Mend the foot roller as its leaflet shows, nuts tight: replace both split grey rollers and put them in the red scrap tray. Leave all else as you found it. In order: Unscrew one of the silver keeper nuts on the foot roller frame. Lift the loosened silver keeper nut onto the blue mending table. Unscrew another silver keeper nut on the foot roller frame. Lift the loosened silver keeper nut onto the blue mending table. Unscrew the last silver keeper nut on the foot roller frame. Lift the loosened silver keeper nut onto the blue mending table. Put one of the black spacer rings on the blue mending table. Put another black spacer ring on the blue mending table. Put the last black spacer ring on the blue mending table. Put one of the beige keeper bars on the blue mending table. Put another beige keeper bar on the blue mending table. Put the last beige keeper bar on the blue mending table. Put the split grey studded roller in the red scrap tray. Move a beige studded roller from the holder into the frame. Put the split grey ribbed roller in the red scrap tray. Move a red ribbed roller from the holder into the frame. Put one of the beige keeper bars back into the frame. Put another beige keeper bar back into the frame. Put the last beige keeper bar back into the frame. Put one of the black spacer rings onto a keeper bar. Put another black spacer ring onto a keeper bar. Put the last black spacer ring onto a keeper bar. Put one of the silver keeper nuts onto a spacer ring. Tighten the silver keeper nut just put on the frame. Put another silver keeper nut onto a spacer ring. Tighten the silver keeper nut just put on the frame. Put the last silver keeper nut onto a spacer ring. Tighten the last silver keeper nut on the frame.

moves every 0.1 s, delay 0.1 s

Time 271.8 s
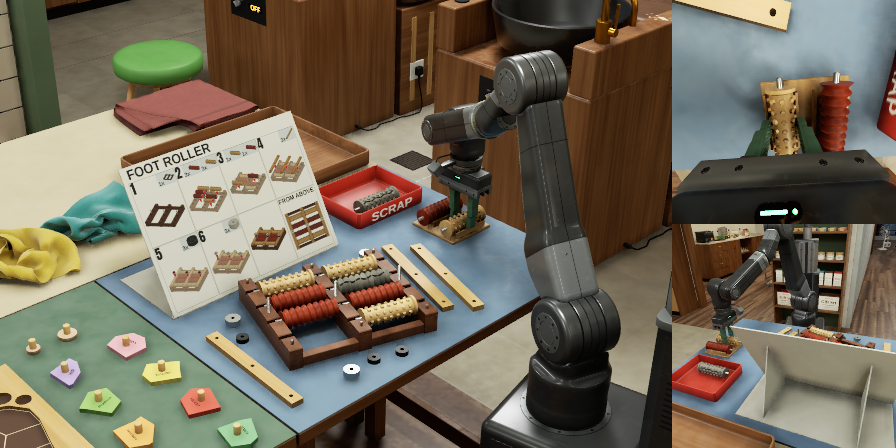C529 R565788765500600500433500574037e582677690

R498476497
R491469486500501500500
R481468472500502500500
R472473459500503500500
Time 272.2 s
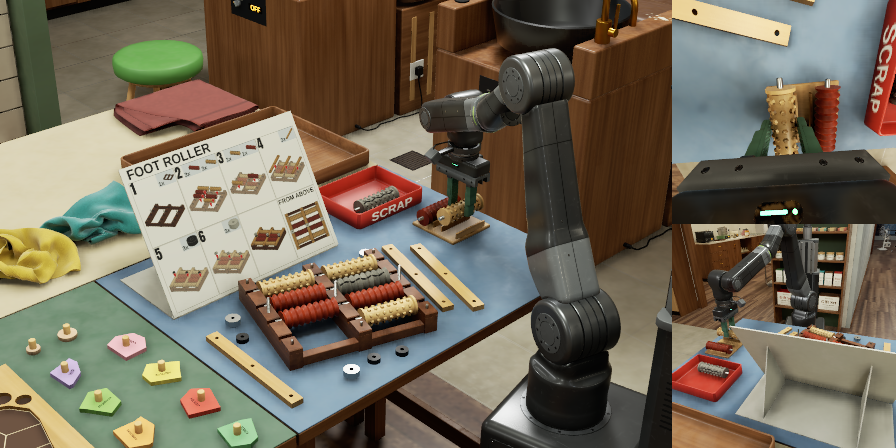C529 R562778761500600500434500575037e583674684

R466480450500504500500
R463486447500504500500
R463490446499504501500
R463492446499504501500
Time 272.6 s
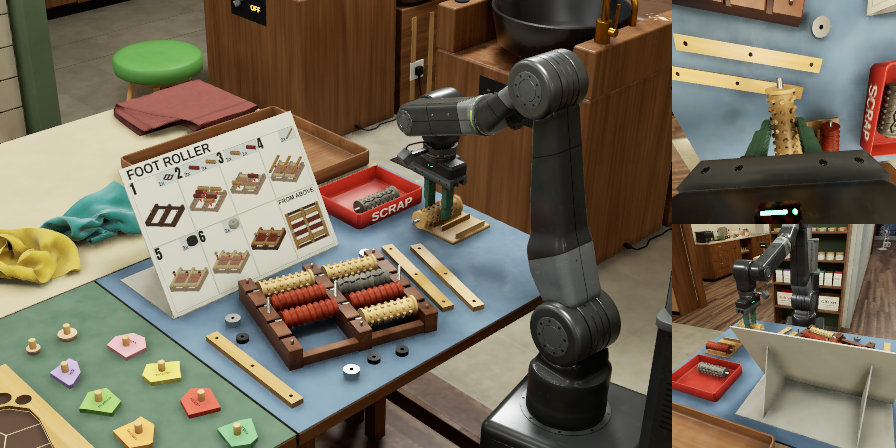C529 R545769736500600500439500579037e586668664

R463493446499504500500
R463495445499504500500
R463496446499504501500
R462498446500504501500
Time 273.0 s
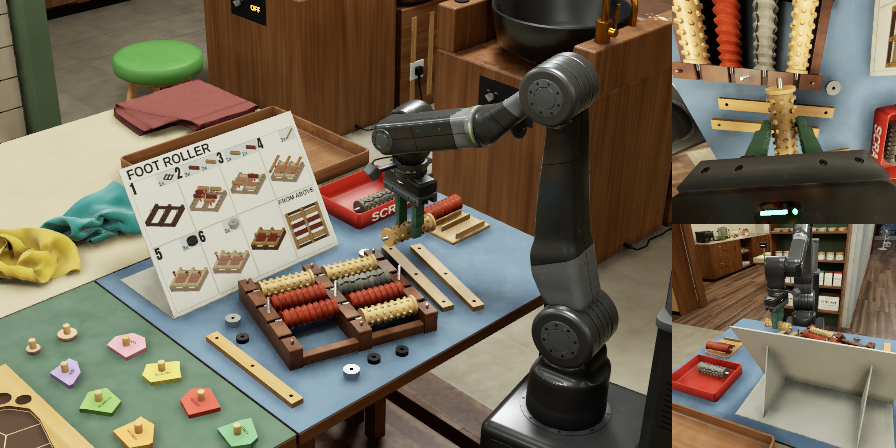C529 R531767715500600500443500582037e587667656

R462499446500505501500
R462500446499505500500
R462500446499504500500
R462502446499504501500
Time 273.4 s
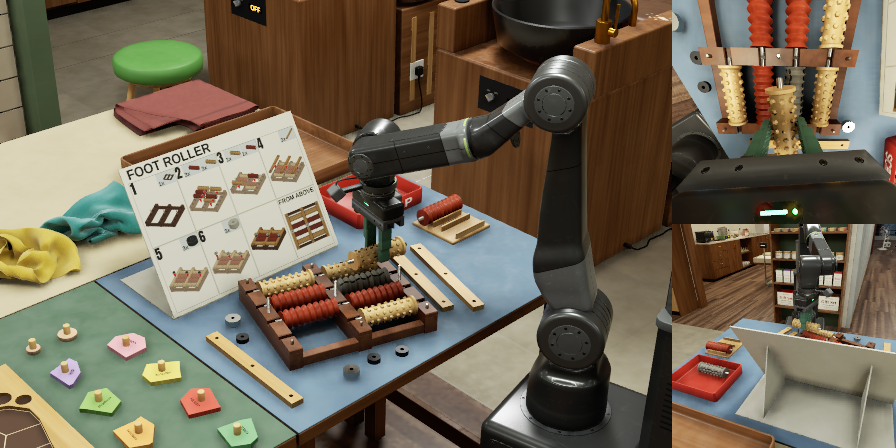C529 R512767689501600501450500586037e585667650

R463503446499504501500
R462505447499504501500
R463508448499504500500
R469511456499503500500
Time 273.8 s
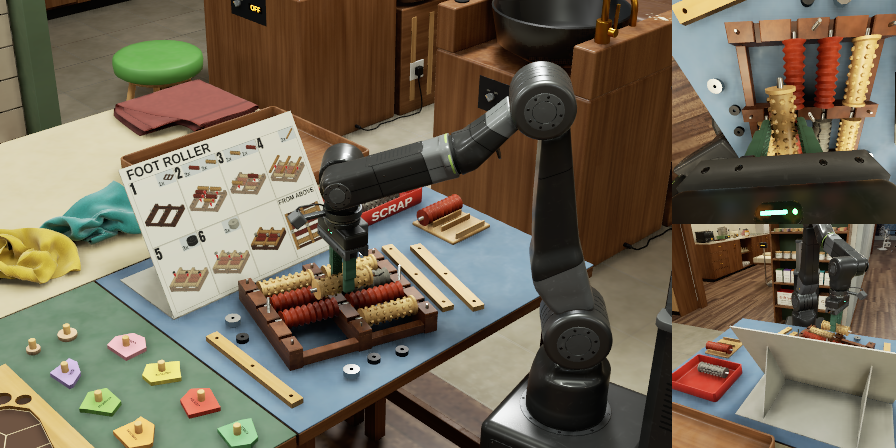C529 R496769665500600501455500589037e576668646

R477513468499502501500
R488509483
hold
R500500500
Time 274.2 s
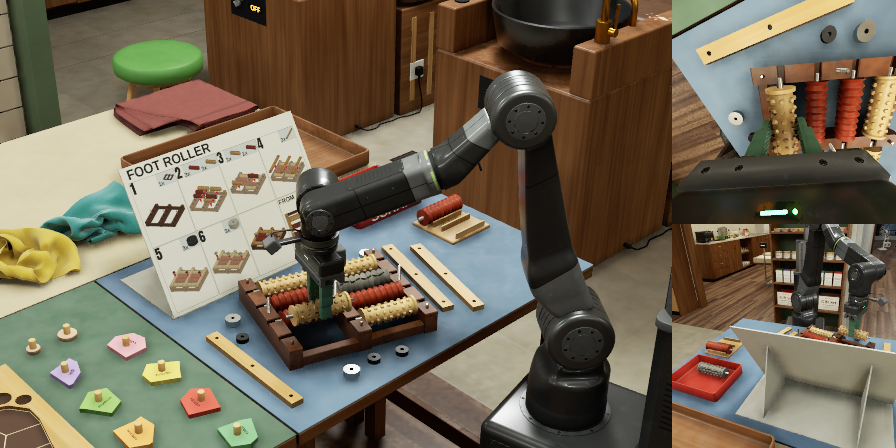C529 R490773656500600500457500590037e570670643

R501500500500501500500
hold
hold
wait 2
R501499502
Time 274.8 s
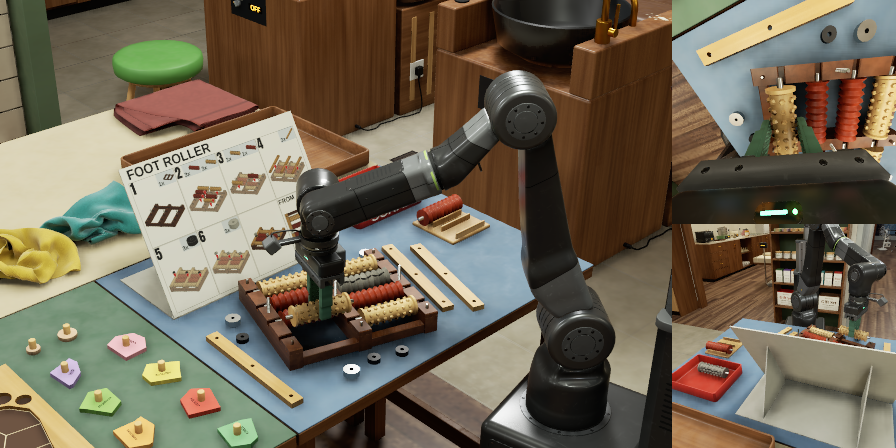C529 R490773656500600500458500591037e570670643

hold
hold
hold
R501508501
R502516501
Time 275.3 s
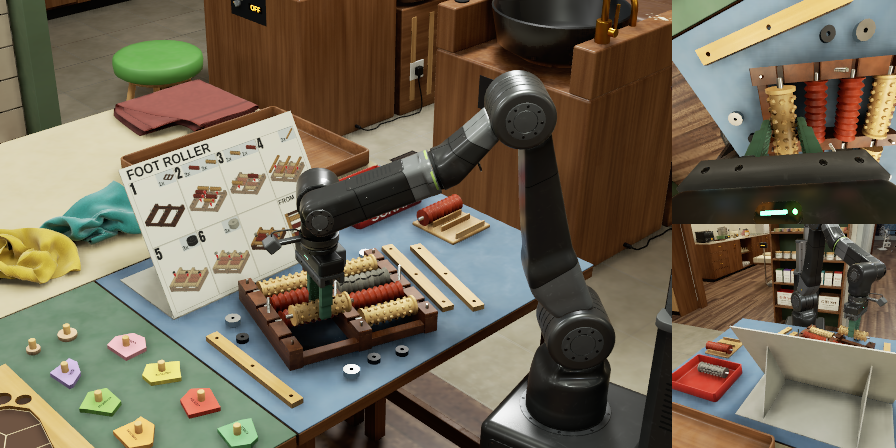C529 R490774657500600500458500591037e569670644

R501517501
R501515501
R501515500
R501514500
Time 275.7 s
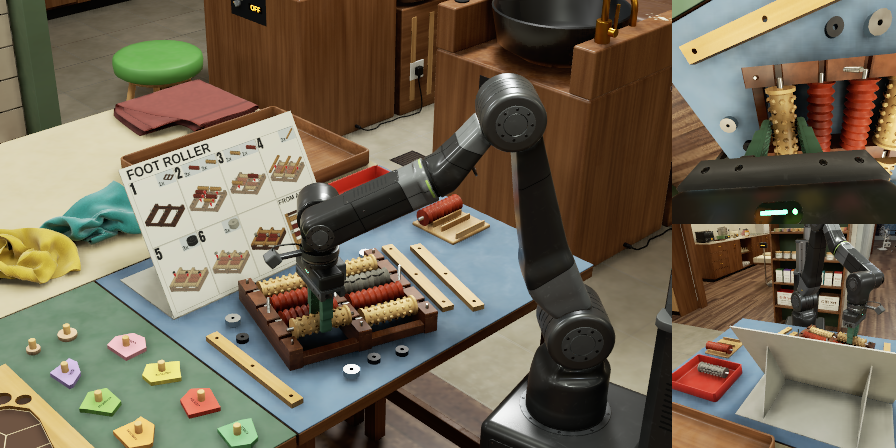C529 R490782657500600500458500591037e566672643

R501508500
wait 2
R501501500500500500510
R501501500500500500509
hold
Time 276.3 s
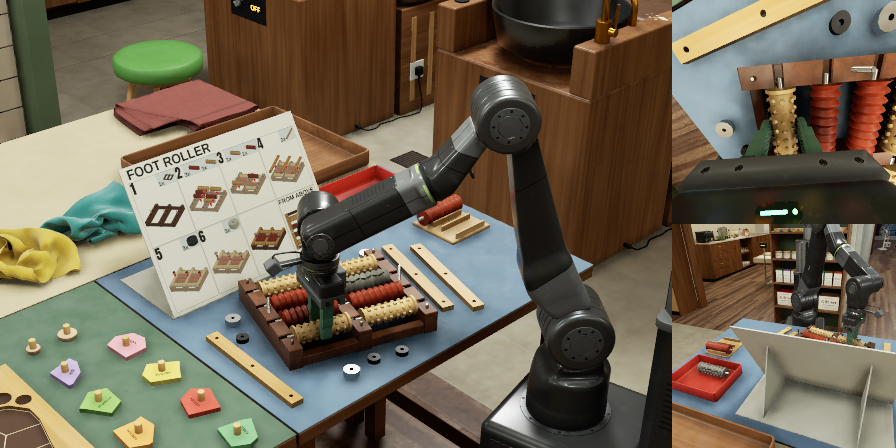C529 R490784657500600500458500591037e564672643

hold
hold
hold
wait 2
R500490501
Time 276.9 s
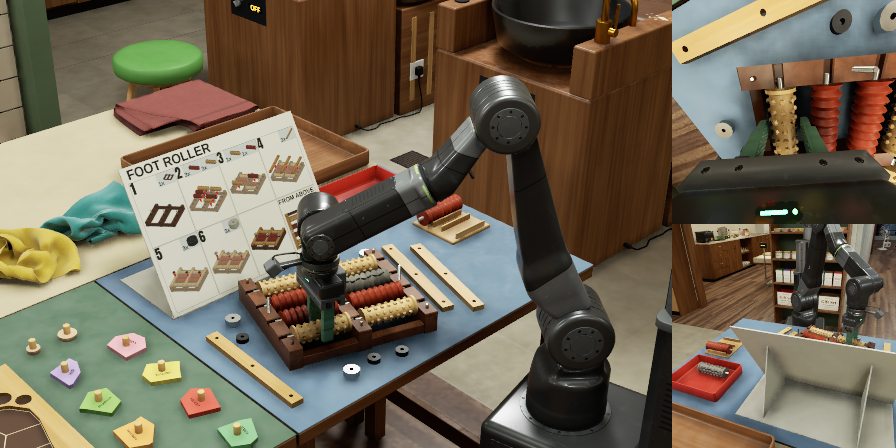C529 R490785657500600500458500591046e564672643

R500480501
R501471500
R503467503
R510474518
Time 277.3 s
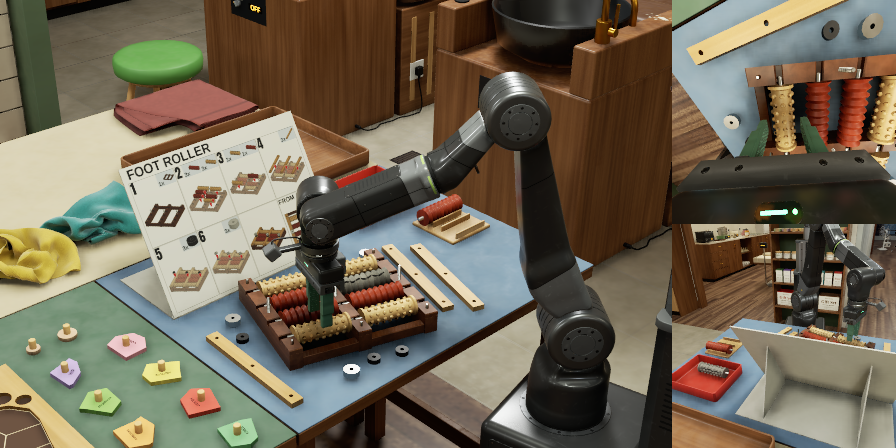C529 R490773657500600500458500591046e570670644

R518486535
R524495547
R526500553
R527503555
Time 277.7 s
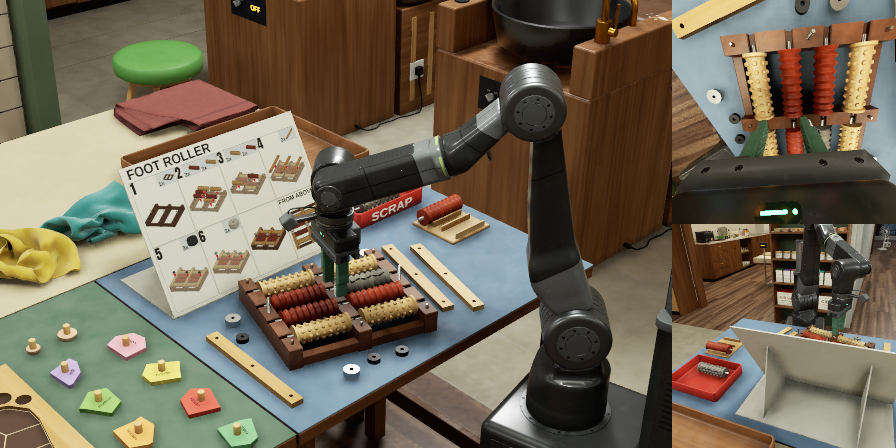C529 R499770676500600499458500591046e577668649

R526507553
R522512543501500500500
R516514531
R508509516
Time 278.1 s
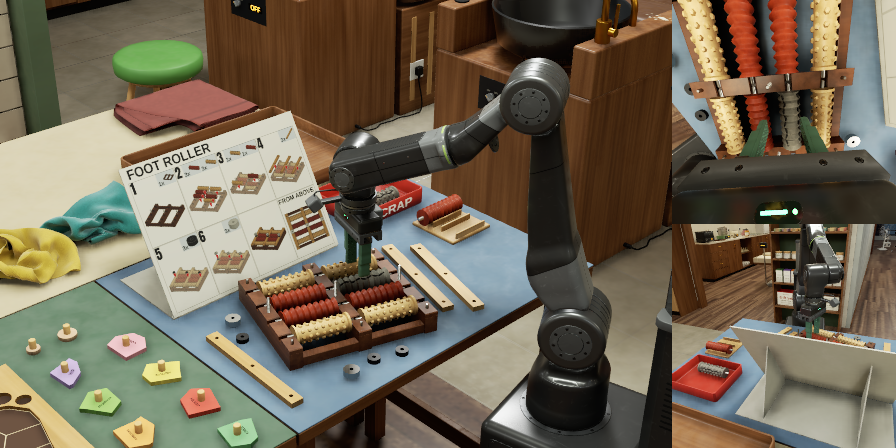C529 R509774695500600499458500591046e577669654

R503503505
hold
hold
hold
hold
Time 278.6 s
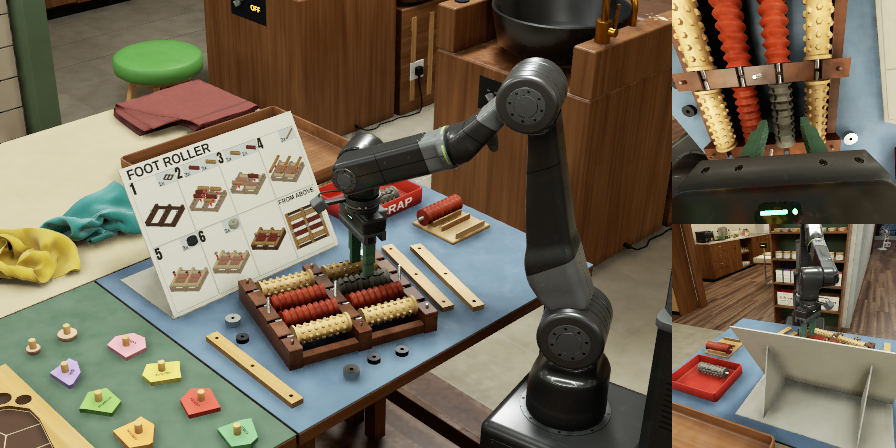C529 R509775697500600500458500591046e576669654

R500516499
R501530499
R500525500
R501512500500500500481
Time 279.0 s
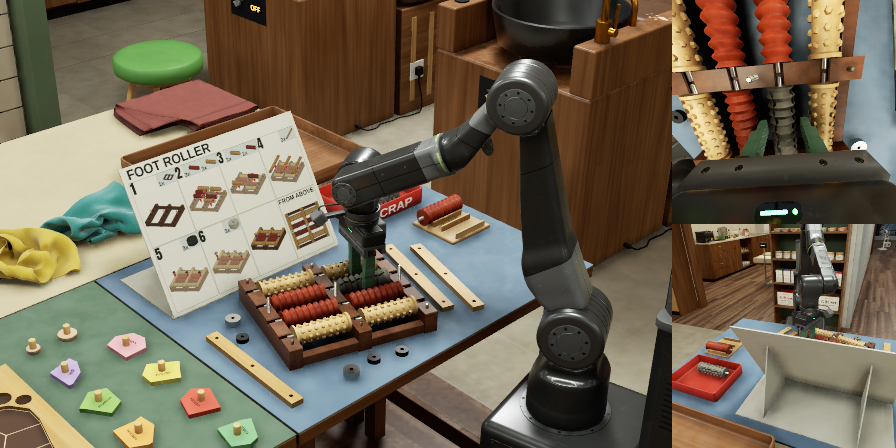C529 R509784697500600500458500591046e572670656

R501504500
hold
hold
hold
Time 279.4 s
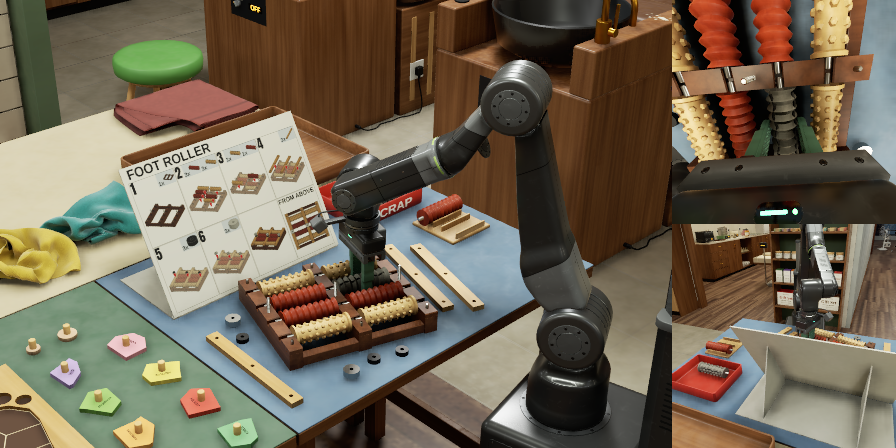C529 R509785697500600500458500591037e571670656

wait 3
R501490500
R500481499
R501472499
R502468503
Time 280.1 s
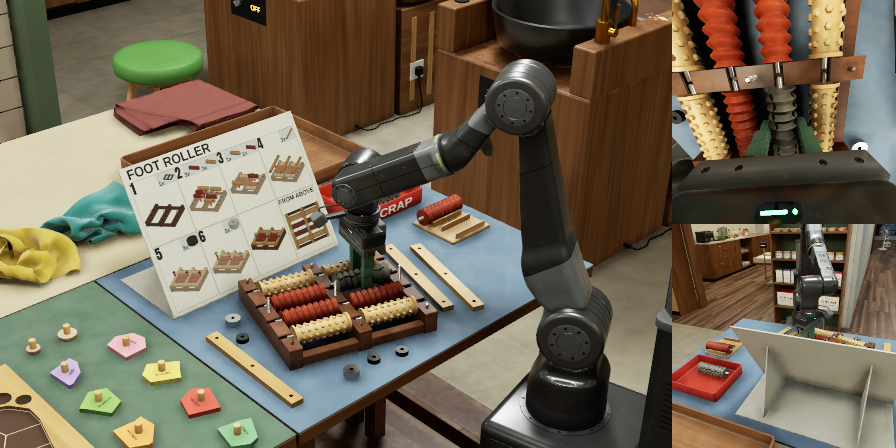C529 R509780696500600500458500591037e575669655

R506476522500499500500
R510487542500498500500
R511495556500496500500
R510497562500495500500
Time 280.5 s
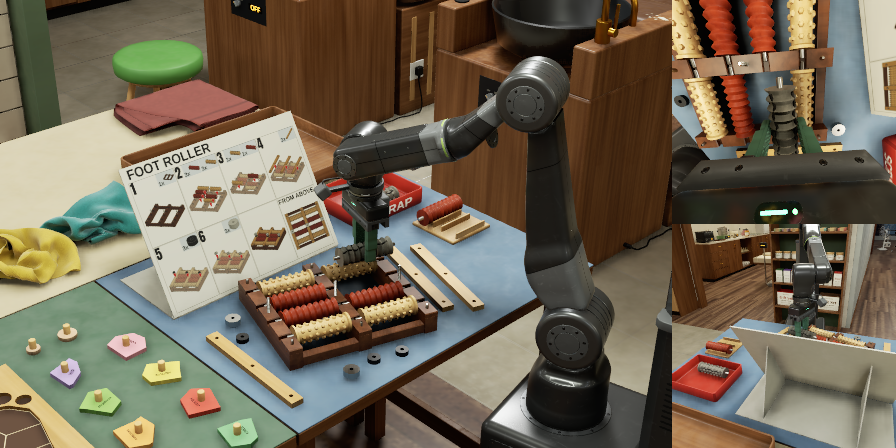C529 R512771709500600500456500590037e575670660

R508499564501495500500
R507500565501495500500
R505500565501494500500
R502501565501494500500
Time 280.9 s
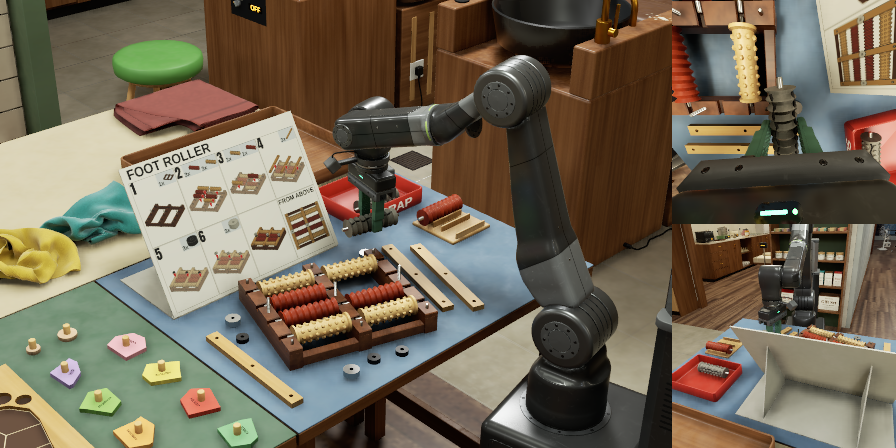C529 R515771738500600499448500586037e568675675

R500501565501495500500
R499502565501495500500
R497503564501495500500
R495504563501495500500
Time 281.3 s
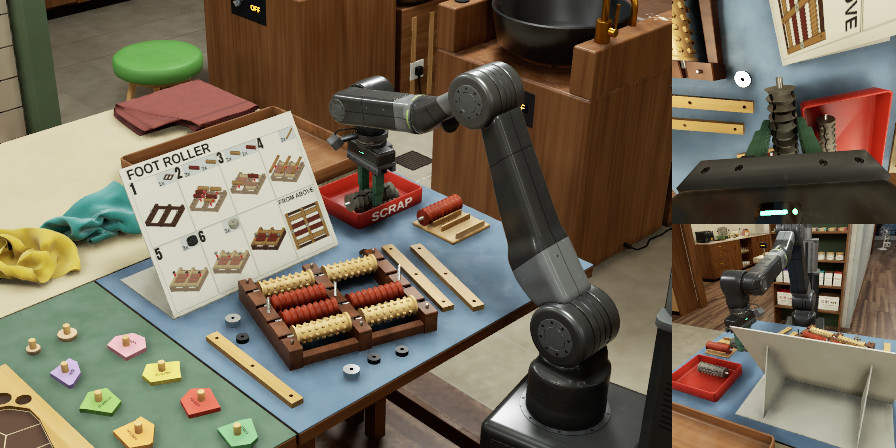C529 R515771767500600500441500581037e560687694

R492505563501494500500
R490507561501495501500
R491511550500496501500
R492513537500497500500
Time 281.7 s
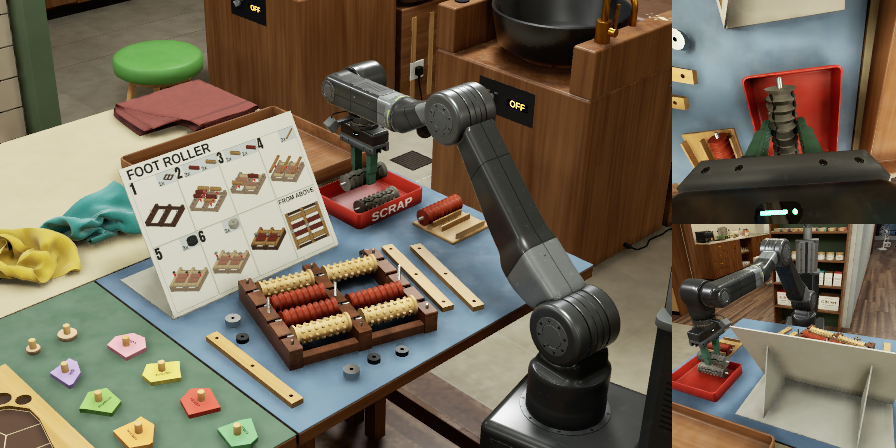C529 R511775794500600500435500576037e552707714

R495508519501498500500
R498502505
hold
hold
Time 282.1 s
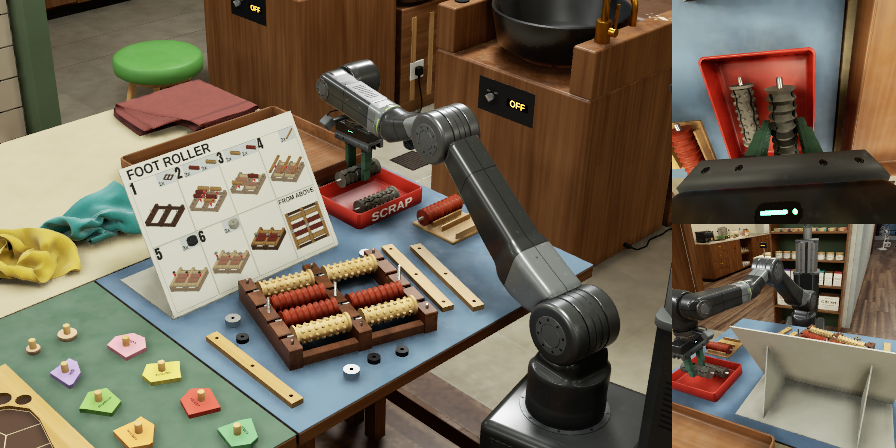C529 R509778802500600500433500574037e550714718

hold
hold
R500498497
hold
R500498497
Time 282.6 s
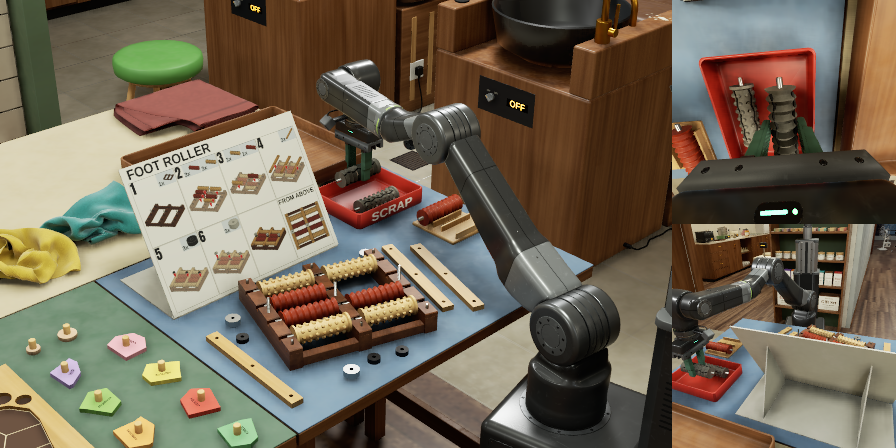C529 R509778802500600500433500575037e550714718

hold
hold
hold
R501519499
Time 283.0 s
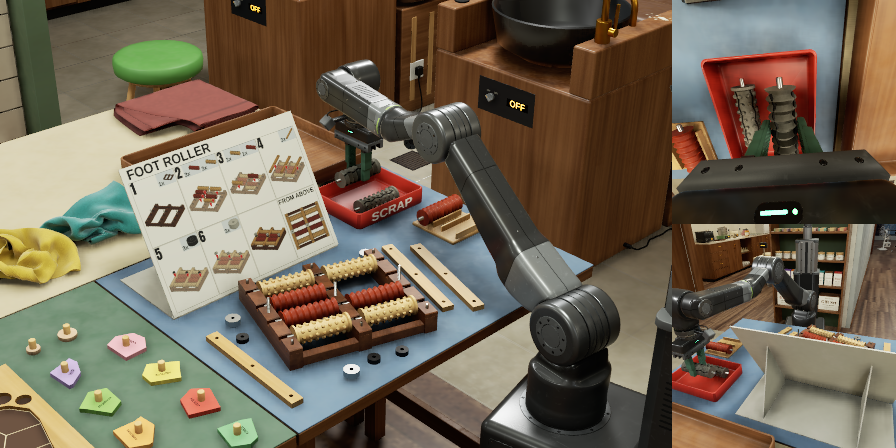C529 R509778801500600500433500575037e550713718

R501536499500501500500
R501530499
R501513499501500500510
R501503498
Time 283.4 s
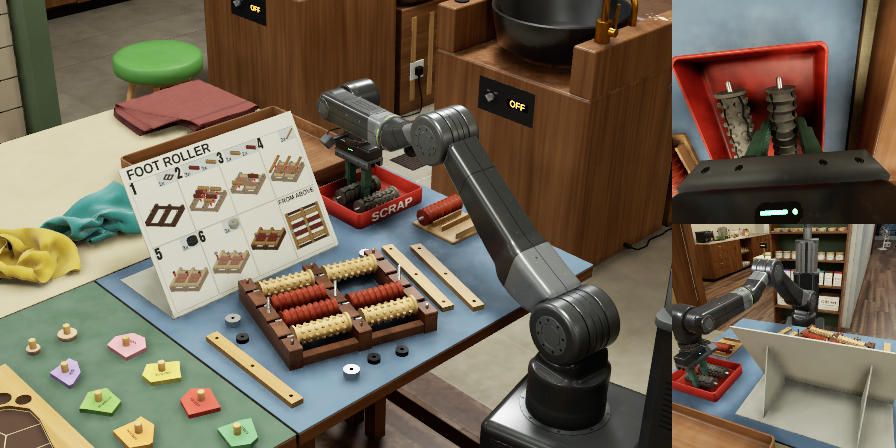C529 R510790802500600500434500575037e549715719

R500500498500500500500
hold
hold
hold
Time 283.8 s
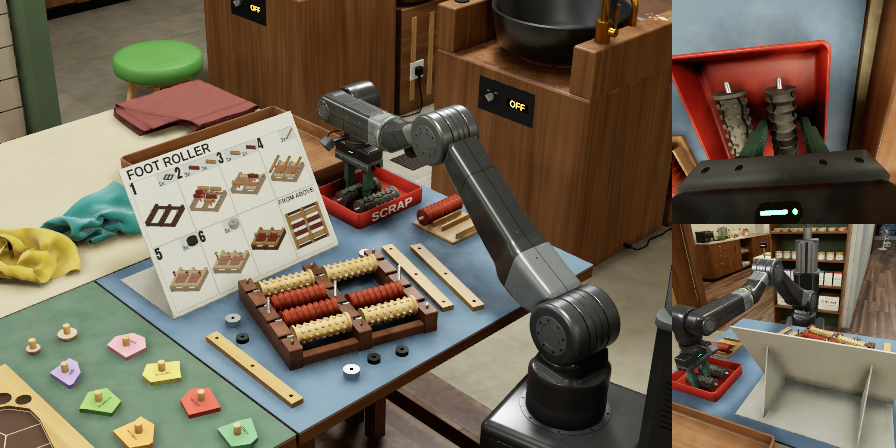C529 R510790801500600500434500575047e549715719

R500491499
R500483499
R500476499
R504473497
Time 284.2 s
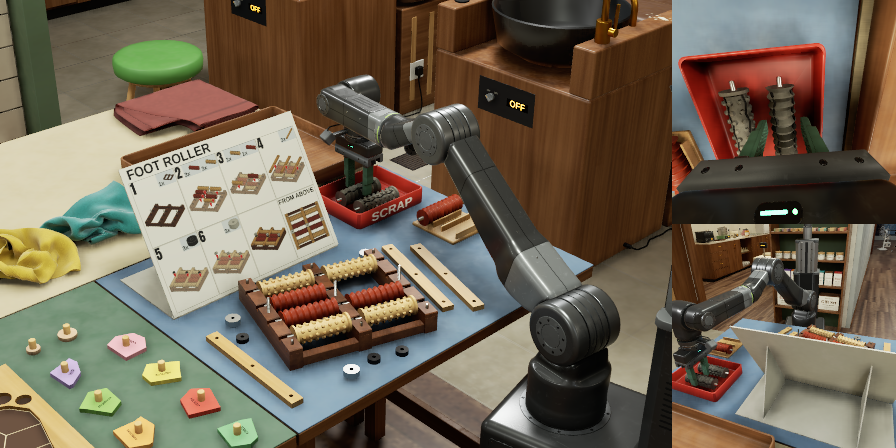C529 R510784801500600500434500575047e549714718

R520477488
R539484478
R551490471
R556495467
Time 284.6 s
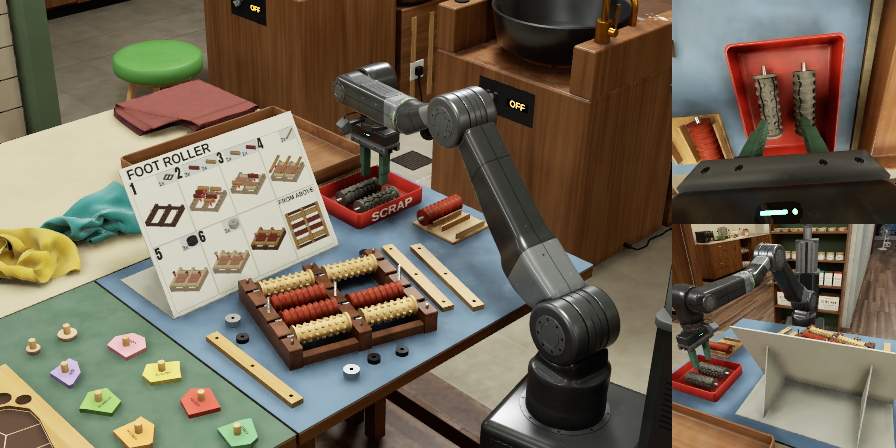C529 R524777794499600500434499575047e560698710

R558499466
R557501467
R549503472
R538505478
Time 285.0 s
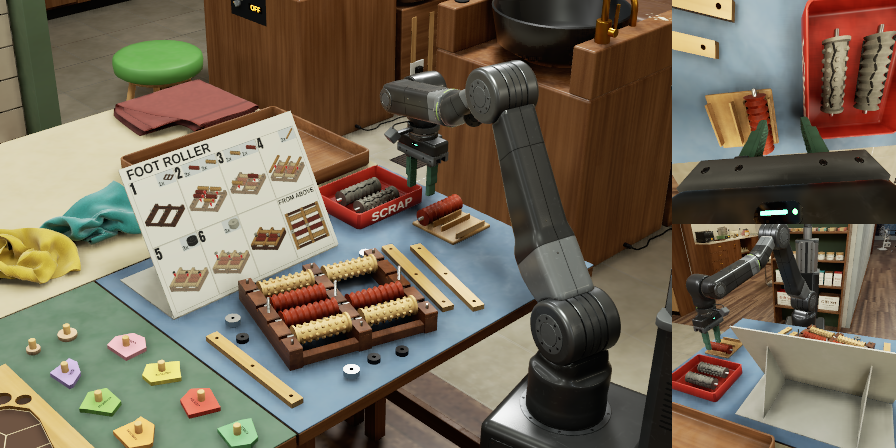C529 R549777780499600500434499575047e574683698

R521504488
hold
hold
R500499499
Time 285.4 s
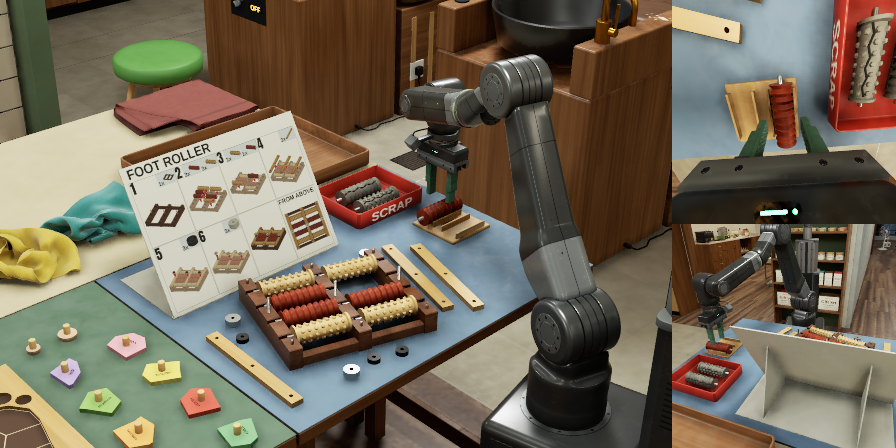C529 R554779777500600500434500575047e577681696

R501501498
R501513499
R500525499500499500500
R500522499
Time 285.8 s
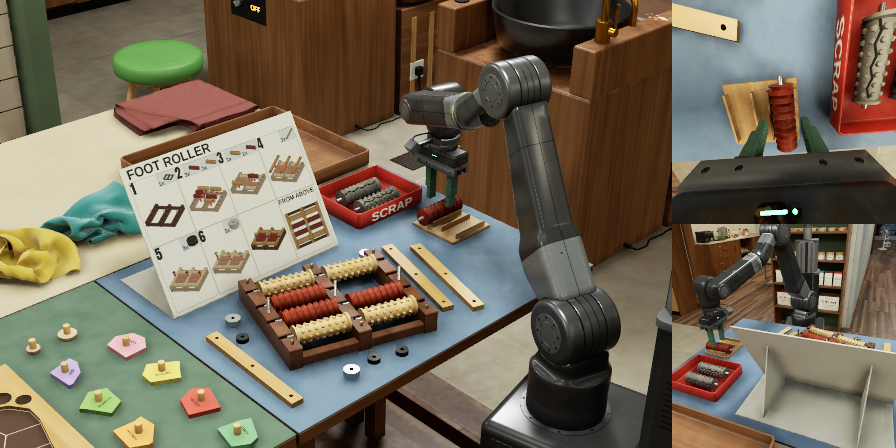C529 R554785777500600500433500575047e576683698

R500511499500499500480
hold
R500500499
hold
